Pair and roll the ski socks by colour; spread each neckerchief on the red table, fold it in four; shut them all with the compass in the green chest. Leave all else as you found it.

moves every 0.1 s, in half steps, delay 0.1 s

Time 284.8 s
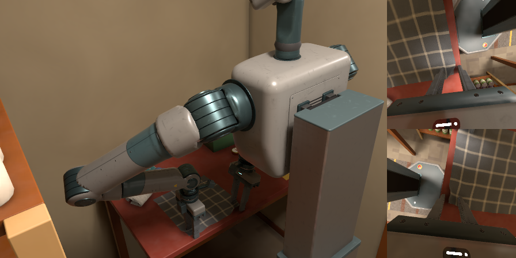C530 R527744511480597489442497581042e594667583 L482745480498600502553503415041e411652442

hold
R500504502500500500495 L500502502500500500496
R499504506500500500491 L497502505500500500492
R496504509 L494500509
R496504509502500500496 L494500509500500500496
R496504509 L494502509
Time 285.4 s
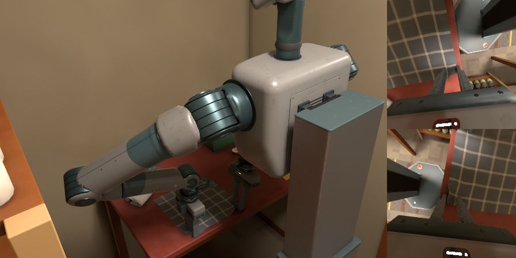C530 R527744511480597489441497581032e594667583 L481745481498600502553503415033e411651443

R496504507500500500495 L497502505500500500495
R496504507 L497502505
R499504506500500500496 L497502503500500500495
R499504506 L497502505
R499504506500500500495 L497502503500500500496
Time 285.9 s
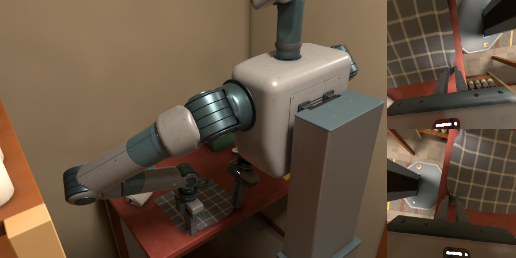C530 R526744513480597489441497581018e594666583 L480745482498600502553503415018e410651443

R499504506 L497502505
R499504506500502500495 L497502503500500500495
R499504506 L497502505
hold
R499504504 L497502503
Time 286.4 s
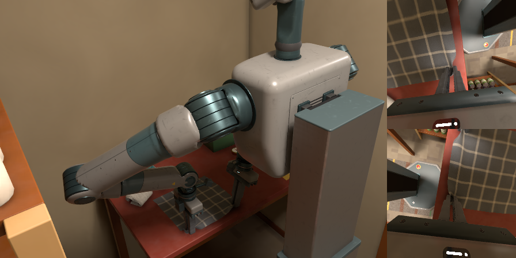C530 R525744514479597489442497581008e594666584 L480745483499600502553502415012e410650443

hold
hold
R502504502500500500497 L500502500500500500495
hold
R504504501500500500505
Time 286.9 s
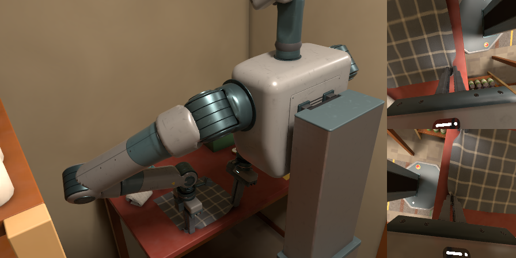C530 R525744514479597489442497581002e594666584 L479745483499600502553502415012e410650444

L500502500
R502504500500500500495 L500502500500500502495
L500502500500500502495
hold
hold
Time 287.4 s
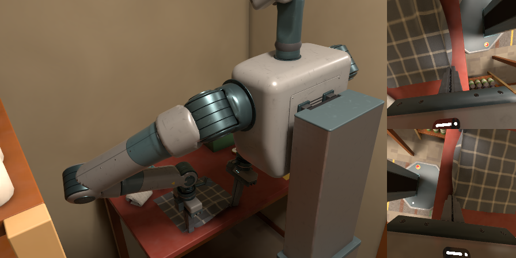C530 R525744514479597489442497581002e594666584 L479745483498600502552503415003e410650444

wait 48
R502490502498500498500e490486510 L500486502498500498500
R501476504495498495500 L499470504495500495500
R498460508491498492500 L496454507491500494500e482462519
R496452509490498492500 L496448509489500494500e481458522
R494450511488498491500 L494448511487500493500e480454524
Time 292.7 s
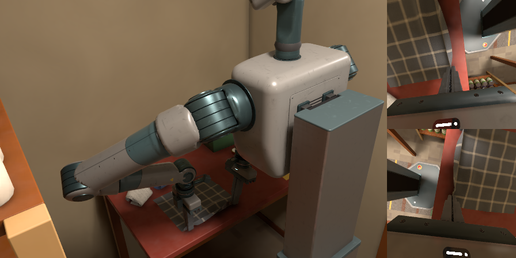C530 R524741515481597487441500581002e593663586 L479741484500600500552500415003e409648445

R490452516487498493500 L490450516488500491500
R487452522488498491500 L485452521486500491500
R482456529488498491500 L482454529486500491500
R478458534486498491500 L478458534486500491500
R475464538486498491500 L475462538486500491500
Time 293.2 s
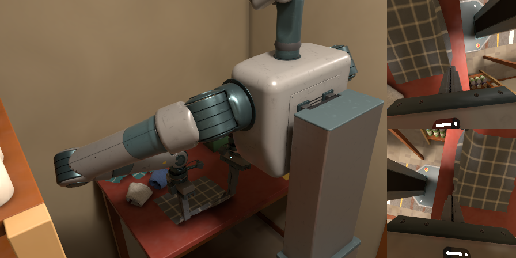C530 R522732519487597478441510580002e590654592 L476731488506599491552489415003e405638449

R475468540484498490500 L473468539486500491500
R473472541484498490500 L472472543484500490500
R470476545484498490500 L469476547484500490500
R467478548484498490500 L467480550482500490500
R467484550484498488500 L465484550482500490500
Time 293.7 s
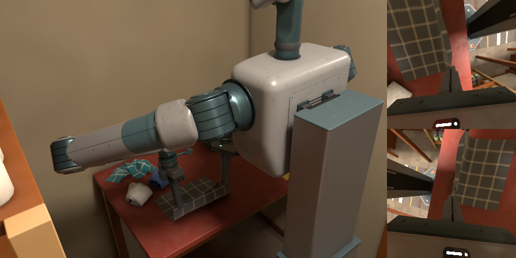C530 R516725527495594468441523577002e588645596 L470725496513597480551476417003e404631455

R464488552482498488500 L466488552484500490500
R464498552482498488500 L466496552484498488500
R464506554482498490500 L464506552484500488500e514500550
R464518554484498490500 L464518554484500488500e520508558
R464528552484498490500 L463528556484500490500
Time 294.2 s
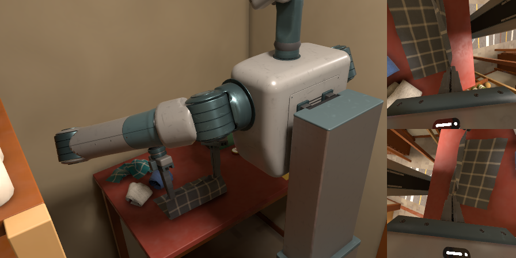C530 R508724538503590456442538572002e583642597 L463724507521592468549462421002e405629463

R467534550486498491500 L466534552486500491500
R469538547486498491500 L469538547486500491500
R473542541488498491500 L473540541487500493500
R475544538489498494500 L475542538487500493500
R478546534491498494500 L476546534489500494500
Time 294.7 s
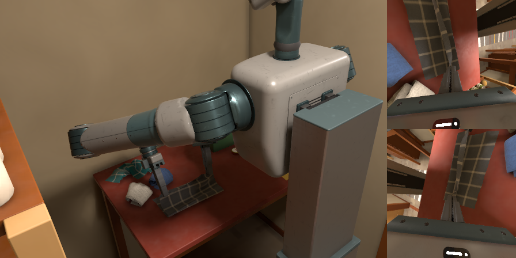C530 R501731548510583446444550566002e575646593 L455730518528586458545449427002e410634474

R481546531491498494500 L479546530491500494500
R484542525493498494500 L482542525493500496500
R488536520495500497500 L486536519495500497500
R491522512497500497500 L491522514
hold
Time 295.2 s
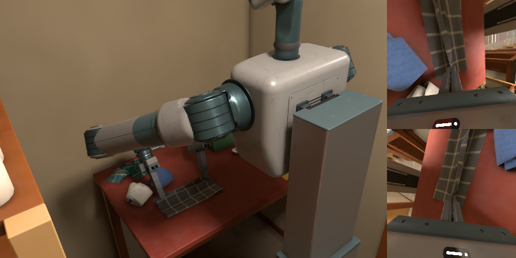C530 R497740555514579440446557562002e565652586 L451740524532581452543442431002e418641484

hold
hold
hold
hold
hold
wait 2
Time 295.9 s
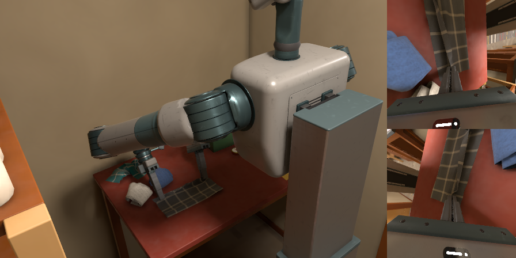C530 R496742555515578440446558562002e563652585 L450741525533581452542442431002e420642485

hold
R502496498502500500510 L502498498500500500505
R500496500 L500496500500500502510
R500496500502500502500 L500496500502500502500
R500496502502500502504 L500496502503500503504
R500496502503500503500 L500496502
R499496504505500503500 L499496504503500503500
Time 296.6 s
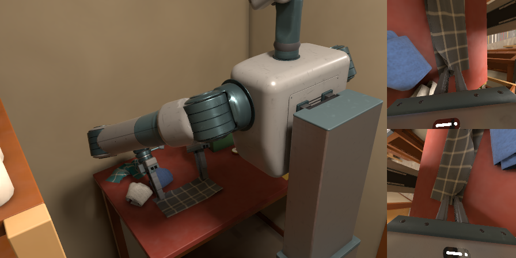C530 R496741556515579440446557562016e563652585 L450741525532582452543442431017e419642485

R499496506507500504500 L499496506505500503500
R496496507509502506500 L498496508509500506500
R493496513510502508500 L494498511512500509500
R491496514514502509500 L491498514514500509500
R490498518516502510500 L488498516516500512500
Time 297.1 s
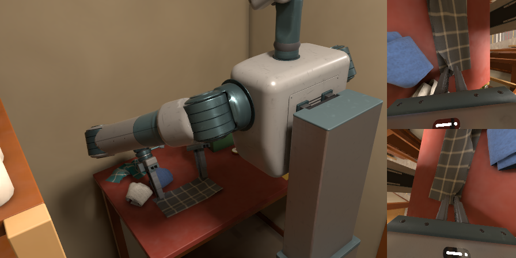C530 R495741557512582444445553565016e565651587 L449741526530584455544446428016e418640483

R490498518518502512500 L490496518518500512500
R490498516518504512500 L490496516520500512500
R494494511518504512504e517480518 L493494513520500512504
R496486507518502512500 L496488507518500512500
R499474506516502512506 L499476504516500510504
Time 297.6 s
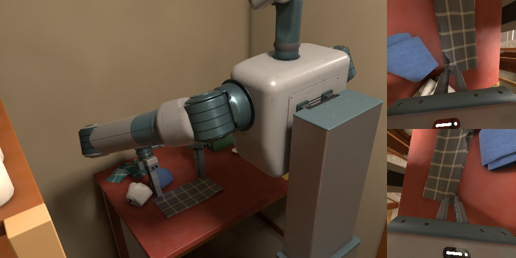C530 R493741560505588453443541571016e569648590 L447741530523591466548459423016e414637480

R499456504514502511500 L499460504516500510500
R502442502514502509503 L500444502516500510503
R500430502514502509500 L502432502514500509500
R500426500514502509504 L502426500514500509503
R500428500512502509500 L502428500512500509500e479452485
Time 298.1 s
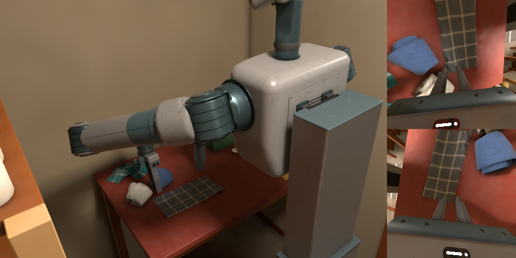C530 R492733562496594465441526576026e574640596 L446733531515596478551474418027e409631474

R502438498511500506500 L502434500511500506500
R504450499511498506500 L500442500509504506500
R509462496513492507505 L500448502507508504505
R513470495514484509500 L498454500508516502500
R519474490517476508503 L496456499508522502500
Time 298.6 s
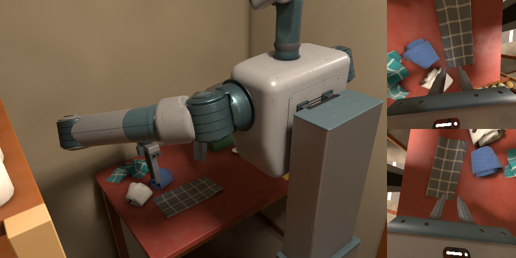C530 R492721562491596474439516578035e578633600 L446720531509599486551483415035e405622470

R523476487519468508500 L496458499508528500500
R526478483519462506500 L496460499508532500503
R529482482520458504500 L496462499506536499500
R528482484520456504504 L497464497506538499500
R530482484518456502500 L497468497506538499500
